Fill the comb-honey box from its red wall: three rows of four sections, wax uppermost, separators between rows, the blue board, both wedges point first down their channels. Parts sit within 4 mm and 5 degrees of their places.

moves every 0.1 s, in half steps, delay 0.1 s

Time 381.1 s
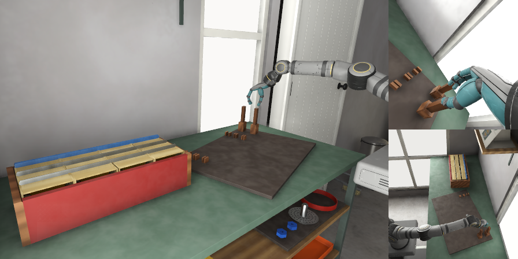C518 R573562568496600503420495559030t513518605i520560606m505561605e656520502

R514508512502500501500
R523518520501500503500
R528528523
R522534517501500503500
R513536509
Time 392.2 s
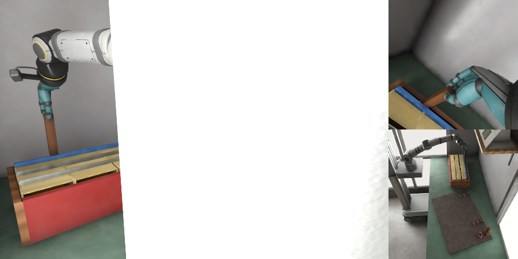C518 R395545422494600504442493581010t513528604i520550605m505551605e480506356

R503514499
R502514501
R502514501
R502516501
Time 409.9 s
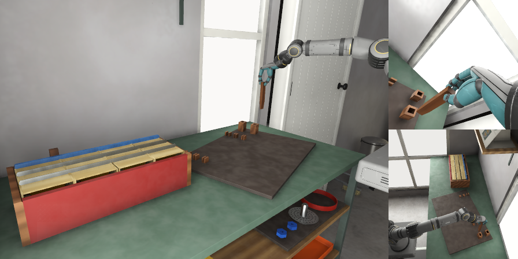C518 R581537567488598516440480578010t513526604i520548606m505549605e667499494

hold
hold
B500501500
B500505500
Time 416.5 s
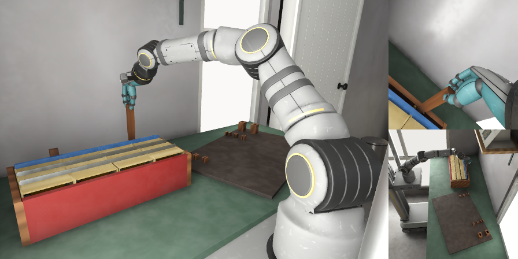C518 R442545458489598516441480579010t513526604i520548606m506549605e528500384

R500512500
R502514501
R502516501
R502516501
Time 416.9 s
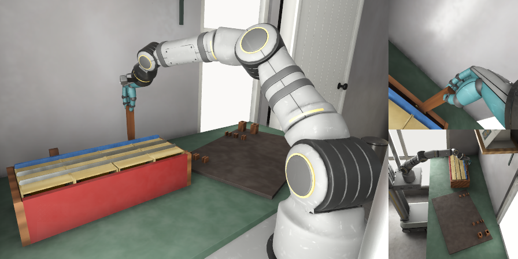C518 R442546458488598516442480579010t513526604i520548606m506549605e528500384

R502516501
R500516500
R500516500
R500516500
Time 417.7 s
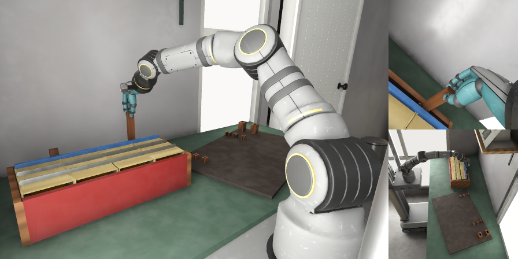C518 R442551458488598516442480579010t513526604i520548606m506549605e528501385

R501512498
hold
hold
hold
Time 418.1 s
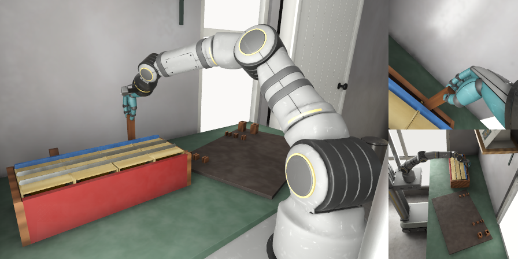C518 R442553458488598516442480579010t513526604i520548606m506549605e527501385

R502500501
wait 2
R502514501t501518494i499492497m499495498
R501528498t502523491i498489496m499492497
R501542498493500496500m499492496
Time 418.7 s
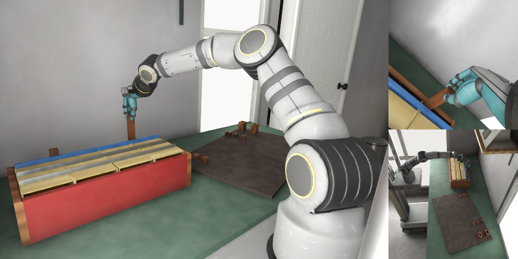C518 R443554458488598516442480579009t513527604i520548606m505549605e527501385

R500548500485500490500t502523491i497488495m500490496
R499552504478500483500i497487495
R498556503473500479500
R498554503475500480500
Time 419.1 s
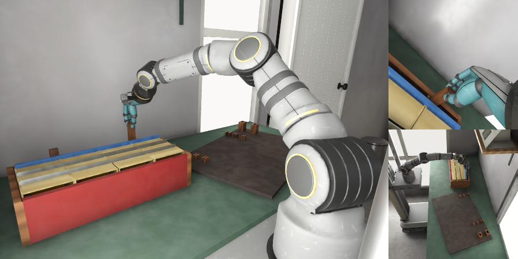C518 R443562458493599509441489580009t513527604i520548606m506548605e526504387

R500550500480500484500
R500542500485498490500
R503534499
Rt503524490
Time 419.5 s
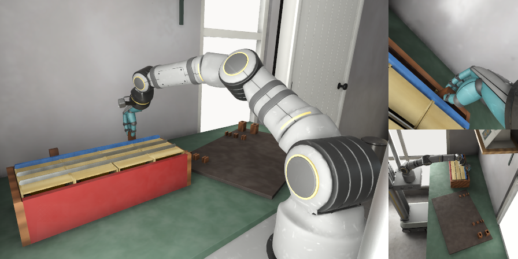C518 R443569458501600499441502581009t513526605i520547605m506548605e521512390

R501512498498500499500
hold
hold
hold
R502500501t502519493i498492497m499494497
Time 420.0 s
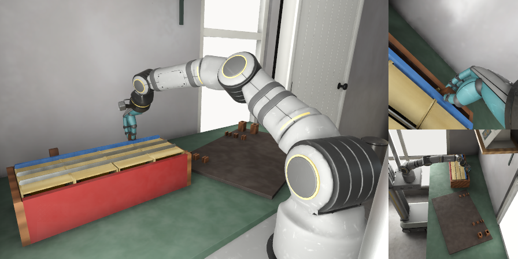C518 R443571458502600498441503580009t513526604i520547605m506548605e521514391

R502498501t501507498i499497499m499498499
Rt500499500i500501500m500501500
R500496500t500499500i500501500m500501500
R500492500t500499500i500502500m501502500
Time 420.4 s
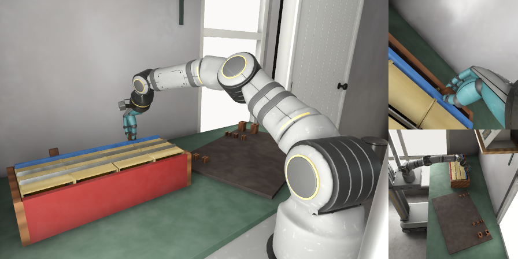C518 R443571458502600497441503580012t513525605i520548606m506549605e520514391

R500486500t500498500i500502500m500502500
R501478498t500495500i500507500m500506500
R503472499t500492500i500511500m500510500
R503472499t500495500m500509500
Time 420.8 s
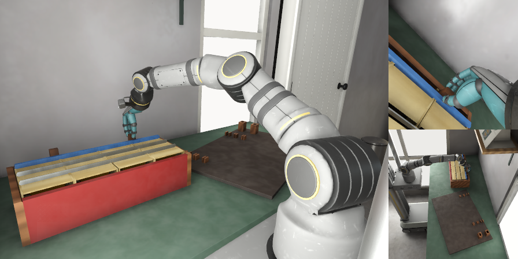C518 R443568458502600497441503580023t513520605i520555606m506555605e520513390

R502474501m499505500
hold
hold
hold
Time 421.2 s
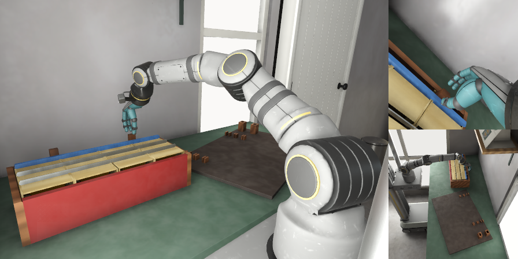C518 R443565458502600497441503580031t513518605i520561606m505560605e520513390

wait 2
R513492502
R529488503500498500500e530486506
R558488503498494499500
R586492505498490499500
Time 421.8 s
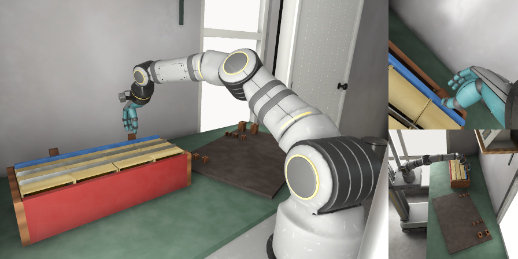C518 R444565458502600497441503580031t512517605i520561606m505560605e522512390

R615494505497486498500
R635496507497484498500
R647498508497484498500
R651500508497484498500
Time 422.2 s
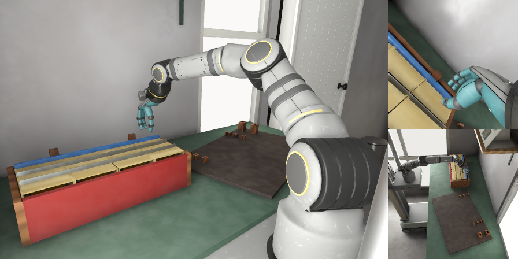C518 R458564459503600497436505577031t512517605i520561606m505560605e534506391

R654500508498482496500e614482485
R654500508498482496500e612492484
R654498508498482496500
R654498508497484498500
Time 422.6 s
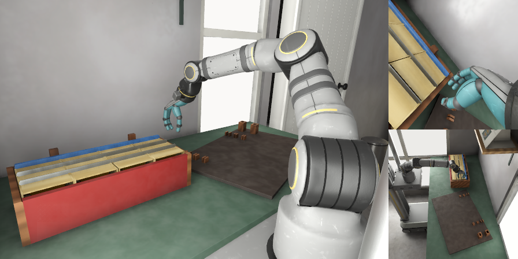C518 R481564460505600496429506571031t512517605i520561606m505560605e552502389

R654498508495484497500
R651500508495484497500
R640500508497484498500
R624502506497484498500
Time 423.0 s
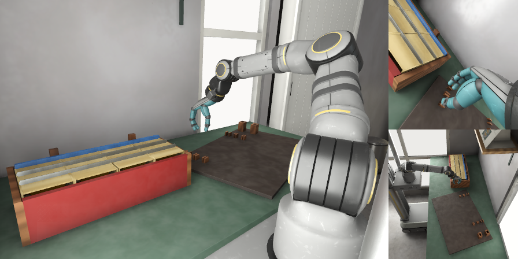C518 R505564461507600495424509564031t512517605i520561606m505560605e567503385

R598510506
R570522504498492499500
R541548504e527528504
R521576502e519532511
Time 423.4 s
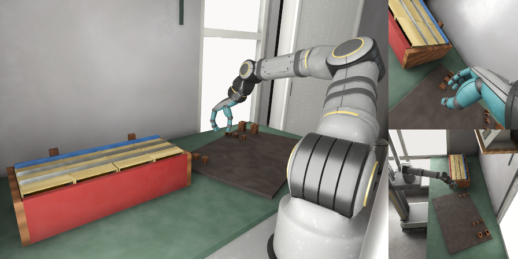C518 R521565462508600494420510559031t512517605i520561606m505560605e575505383

R507602500e514540519
R502616501e509542523
R498610499e506542523
R498590499
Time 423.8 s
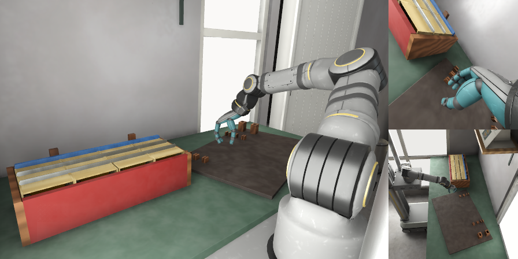C518 R524578462508599494419510558031t512517605i520561606m505560605e578511385

R498560499
hold
hold
hold
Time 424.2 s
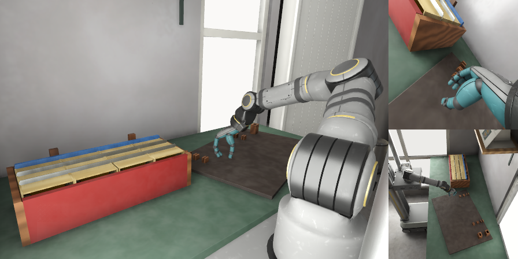C518 R524589462508599494419510558031t512517605i520561606m505560605e579515387

hold
hold
B499498500
B495491500
B488482500
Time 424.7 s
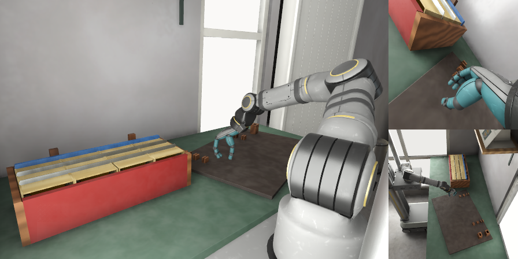C518 R524590462508599494419510558031t512517605i520561606m505560605e579515387

B482471499
R504498501500500500500 B476462499
R504500501 B472454499
B468448500
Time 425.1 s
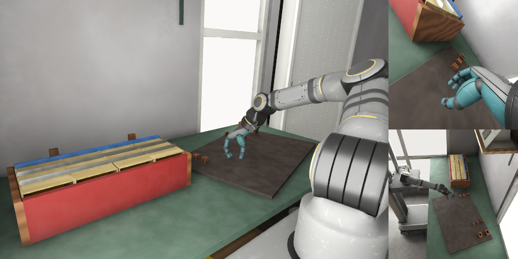C518 R536589464508599494419510558031t512517605i520561606m505560605e591515389

B465444499
B463441499
B462440499
B463440499
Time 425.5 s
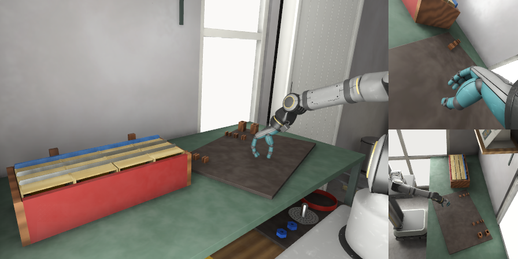C518 R563590467508599494419510558031t512517605i520561606m505560605e617515392

B464443499
B467447499
B471454499
B476461499
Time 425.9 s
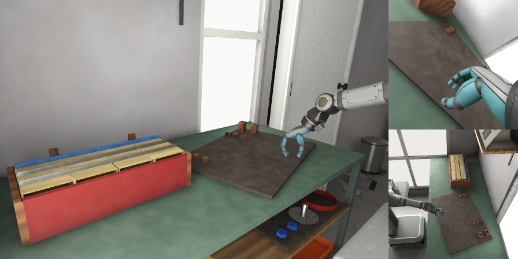C518 R591590470508599494420510559031t512517605i520561606m505560605e645515395

B481470500
B487479500
B494490500
hold
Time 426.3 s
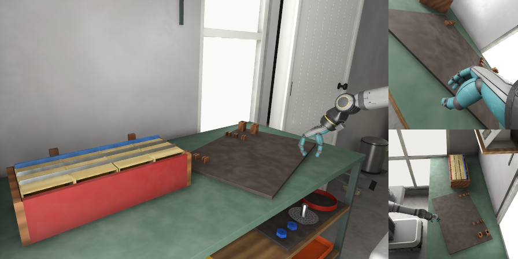C518 R607590472508600494420510559031t512517605i520561606m505560605e660515397

R494500501
hold
hold
R502524497
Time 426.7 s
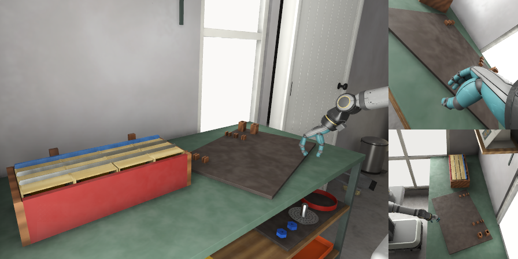C518 R607590472508599494420510559031t512517605i520561606m505560605e661515397

R502548494
R501566491
R499568494
R492554502
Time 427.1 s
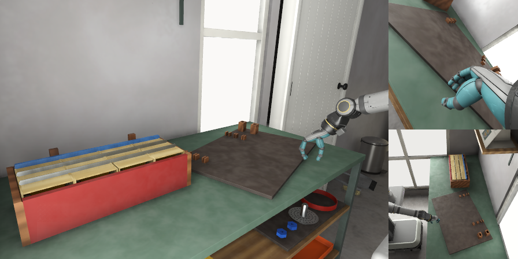C518 R607595472508599494420510559031t512517605i520561606m505560605e661517398

R483538510
R475520519
R466508525
R462502527
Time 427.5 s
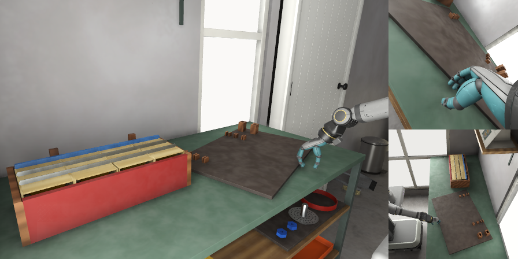C518 R605602473508599494420510559031t512517605i520561606m505560605e659521400

R457502531m500505502
R454502532m500507502
R454502532i500503500m501508502
R457502531m501509502
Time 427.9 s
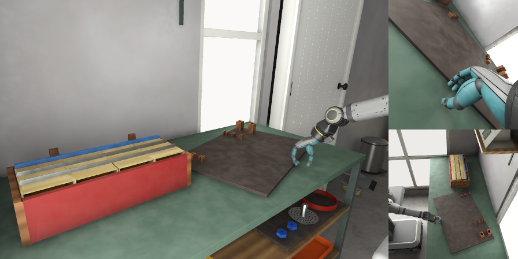C518 R600602477508600494420510559027t512517605i520558605m505556604e655523404

R459502528i500503500m501509502
R468504522i500503500m500510502
hold
Rm500510503
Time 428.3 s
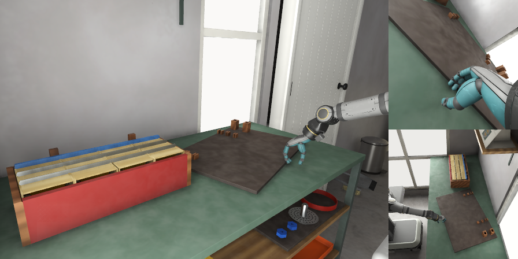C518 R595602481508600494420510559029t512517605i520561605m506558604e649525407

hold
hold
R497504501i500499500m500509502
Rt500499500i500501500m500511502
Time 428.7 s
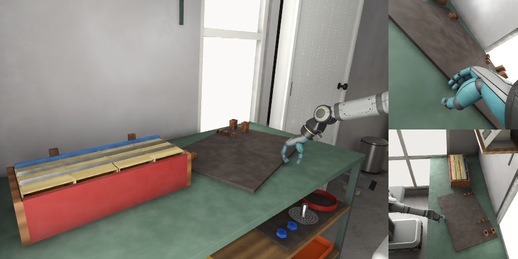C518 R593602482508600495420510559031t512517605i520562605m505560605e648526407

R506494494t500493500i500506500m500517501
R515482488t500488500i500511500m500524499
R516458487m500525498
R515436488m500519498e521466480
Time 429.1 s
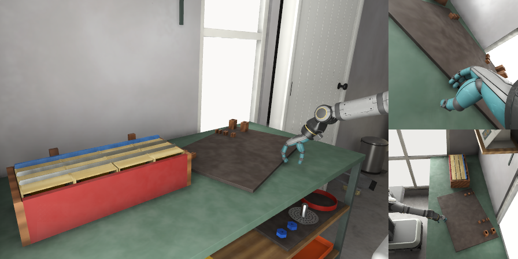C518 R594601481508600494420510559044t512512605i520567605m505569606e649525407

R511416491m500505499e517460478
R510402492m500491501e513458477
R509406494m500488501
R506420494m500490501
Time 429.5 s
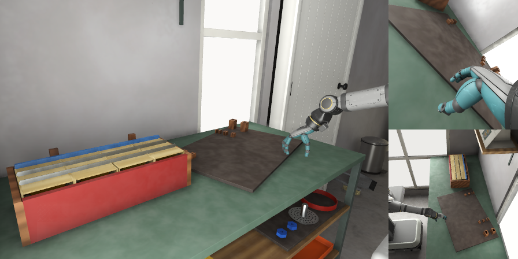C518 R596588479508599494420510559059t512505605i520573605m505580605e652517403

R505444496
hold
hold
hold
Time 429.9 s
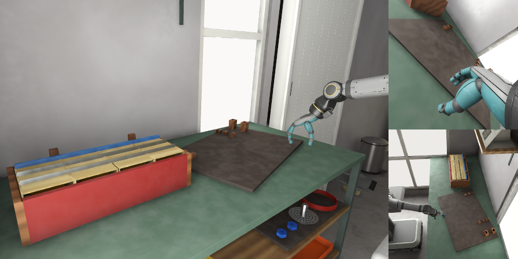C518 R597580479508599494420510559055t512505605i520573605m505573605e653515401

hold
hold
hold
hold
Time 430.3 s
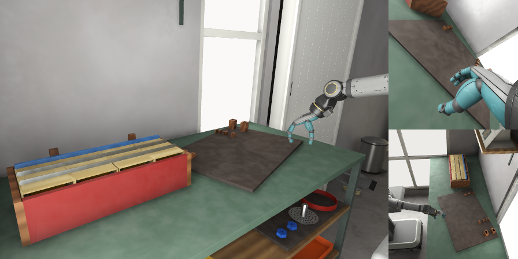C518 R597580479508599494420510559055t512505605i520573605m505573605e653514401

hold
hold
hold
hold
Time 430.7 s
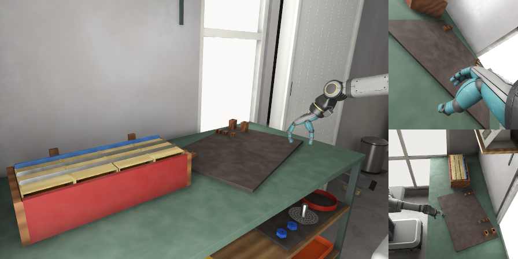C518 R597580479508599494420510559055t512505605i520573605m505573605e653514401

done
